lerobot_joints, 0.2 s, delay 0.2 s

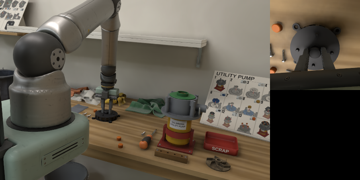R joints -9 59 16 90 -23 35 17, 573 193 38, -1 0 -100, 34 -94 -1, 27. Torso joints 581. Base. Camera -325 -480 448, 84 48 -25, 51 -86 7
{"j1.pos": -8.8, "j2.pos": 58.9, "j3.pos": 15.8, "j4.pos": 89.7, "j5.pos": -23.3, "j6.pos": 35.0, "j7.pos": 16.7, "grip.pos": 24, "t1.pos": 580.9, "forward.pos": 0.0, "left.pos": 0.0, "turn_left.pos": 0.0}

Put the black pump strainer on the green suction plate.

{"j1.pos": -8.6, "j2.pos": 57.6, "j3.pos": 16.0, "j4.pos": 90.3, "j5.pos": -23.1, "j6.pos": 35.6, "j7.pos": 16.5, "grip.pos": 0, "t1.pos": 581.0, "forward.pos": 0.0, "left.pos": 0.1, "turn_left.pos": 0.0}
